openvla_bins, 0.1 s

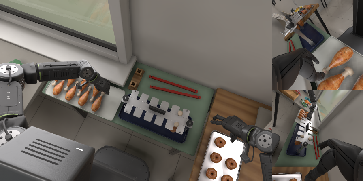R 337 156 798, 1 35 94, -61 -74 29, 81, tips 13 -11 103, 20 88 105, 5 90 105, -9 34 55, -18 33 50. L -178 5 1091, -15 28 95, -90 -43 -2, 18, tips 13 -18 105, 13 -60 105, 6 -36 62, -8 -33 56, -17 -33 50. Base. Camera 1839, -2 -35 -93

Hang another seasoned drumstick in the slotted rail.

128 128 128 128 128 128 255 128 128 128 128 128 128 128 128 128 128 128 128 128 128 128 128 130 134 128 128 128 57 128 128 128 128 128 128 128 128 128 128 128 128 128 128 128 128 128 128
